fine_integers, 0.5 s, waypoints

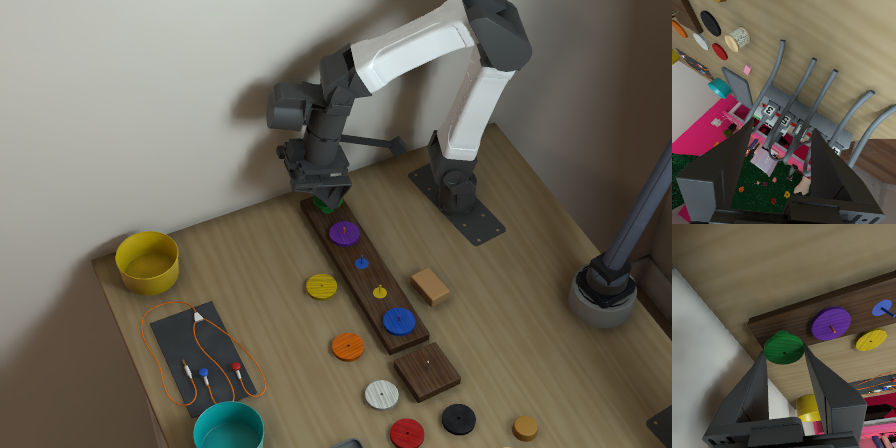R 258 -393 58, 24 -5 -97, 25 97 1, 49. L 302 336 143, 58 -41 -71, 14 90 -41, 75. Camera 939 675 1433, -36 -55 -75, -84 55 0
25836,-39327,5755,3685,28662,-325,4877,30166,33607,14329,-58,24363,-5878,7500

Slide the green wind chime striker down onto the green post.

25910,-39381,5278,3659,28628,-387,3877,30167,33605,14330,-58,24363,-5878,7500
